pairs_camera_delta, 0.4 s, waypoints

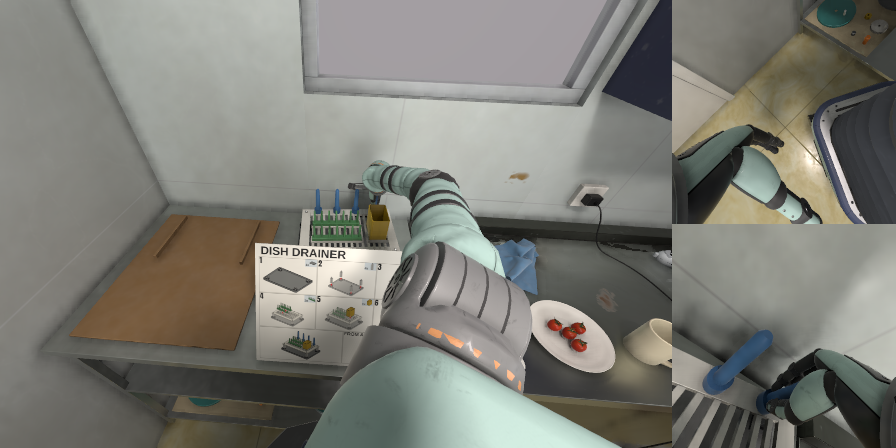R 138 -70 959, -1 75 66, 31 -63 71, 8, tips 13 27 104, 19 48 105, 3 49 106. L -237 899 424, 67 53 52, 74 -42 -52, 81, tips 13 10 103, 18 -89 104, 3 -90 105. Base. Head -58 41. Camera 1497, 2 -75 -66

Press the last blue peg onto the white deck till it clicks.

R: position x=+0 y=+1 z=+2 grip=+3 thumb thumb_x=+0 thumb_y=-1 thumb_z=+0 index index_x=+0 index_y=+2 index_z=+0 middle middle_x=+0 middle_y=+1 middle_z=+0 | L: position x=+0 y=+0 z=+0 thumb thumb_x=+0 thumb_y=+0 thumb_z=+0
